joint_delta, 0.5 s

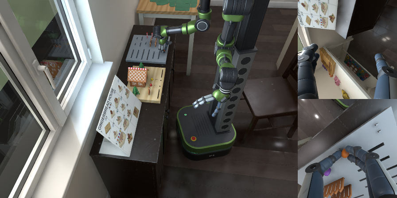R joints 25 -9 85 -37 -94 -63, 301 -396 841, -1 0 -100, 75 67 -1, 10, tips 0 -21 145, 12 4 146, -12 6 146. L joints 71 -24 137 0 -105 -71, 250 448 1091, 68 10 -73, -74 8 -67, 126, tips 0 75 145, 12 -74 147, -12 -74 147. Torso joints 819. Base. Camera 631 1220 2161, -7 -65 -76, -98 17 -5

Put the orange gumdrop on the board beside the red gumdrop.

R291478555508464494490t500504499i500497499m500498499 Lt500500500 B500500500
